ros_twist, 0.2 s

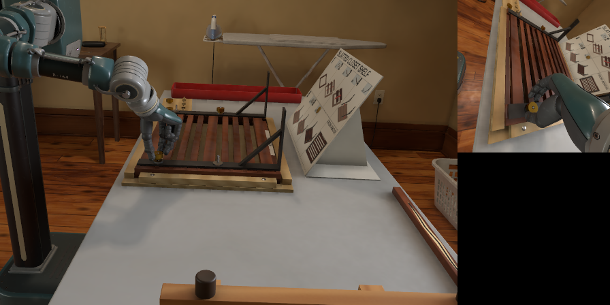R 431 -396 65, 0 0 -100, 51 86 0, 28, tips 12 22 125, 23 65 125, 6 66 124, -10 43 56, -22 42 51. Base. Camera 582 -1365 464, 2 93 -38, 100 0 5

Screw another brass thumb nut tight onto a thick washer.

twist: {linear: {x: 0.011, y: 0.074, z: 0.002}, angular: {x: -0.01, y: 0.00, z: 0.03}}
gripper: {position: 0.024}
thumb: {thumb_x: 0.000, thumb_y: 0.000, thumb_z: 0.000}
index: {index_x: 0.000, index_y: 0.000, index_z: 0.000}
middle: {middle_x: 0.000, middle_y: 0.000, middle_z: 0.000}
ring: {ring_x: 0.000, ring_y: 0.000, ring_z: 0.000}
little: {little_x: 0.000, little_y: 0.000, little_z: 0.000}
cmd_vel: {linear: {x: 0.000, y: 0.000}, angular: {z: 0.00}}
